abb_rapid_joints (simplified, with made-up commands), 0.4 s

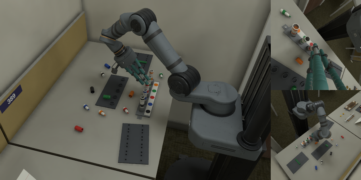R joints -6 29 43 92 -46 97 41, 410 -159 864, -62 -5 -78, -78 -6 63, 26. Torso joints 672. Base. Camera 223 851 1705, 17 -73 -66, -97 -26 3
MoveAbsJ [-6.1,29.3,43.3,91.8,-46.4,96.9,41.2], v10, fine, tool0;
g_MoveTo 26.3;
Set_torso [672.5];
Set_base [0.0,0.0,0.0];

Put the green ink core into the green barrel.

MoveAbsJ [-5.2,27.8,43.0,89.6,-47.2,100.1,39.4], v30, fine, tool0;
g_MoveTo 26.8;
